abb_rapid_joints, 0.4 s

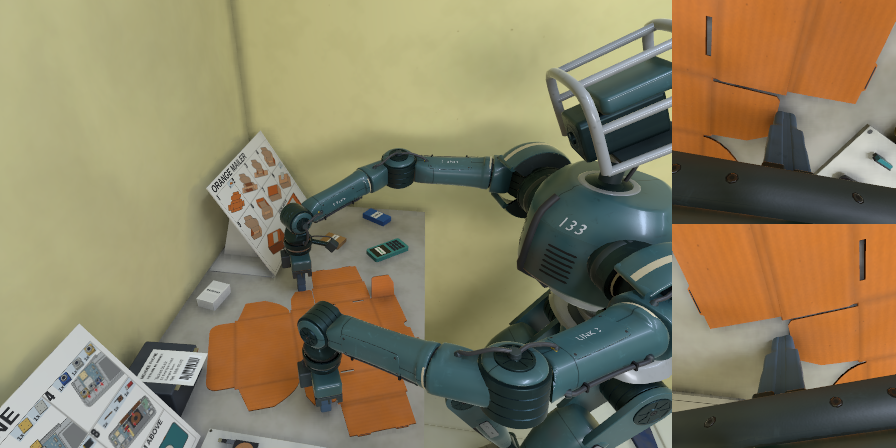R joints 90 23 -105 52 -81 79 -157, 613 -210 12, 0 -1 -100, -9 100 -1, 0. L joints 89 21 -100 63 -86 81 -133, 580 146 16, 0 1 -100, -10 100 1, 0. Torso joints 323. Base. Camera 600 655 742, -8 -84 -53, -99 11 -2
T_ROB_R: MoveAbsJ [90.2,22.7,-104.5,51.8,-81.2,78.9,-157.0], vmax, fine, tool0;
T_ROB_R: g_MoveTo 0.0;
T_ROB_L: MoveAbsJ [89.3,21.5,-99.9,63.1,-86.4,81.2,-133.0], vmax, fine, tool0;
T_ROB_L: g_MoveTo 0.0;
Set_torso [323.5];
Set_base [0.0,0.0,0.0];

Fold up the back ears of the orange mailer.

T_ROB_R: MoveAbsJ [89.9,22.5,-104.4,51.5,-81.0,78.7,-157.2], vmax, fine, tool0;
T_ROB_R: g_MoveTo 0.8;
T_ROB_L: MoveAbsJ [92.1,19.0,-98.3,61.9,-84.6,84.3,-132.2], vmax, fine, tool0;
T_ROB_L: g_MoveTo 0.3;
Set_base [0.1,0.1,0.0];
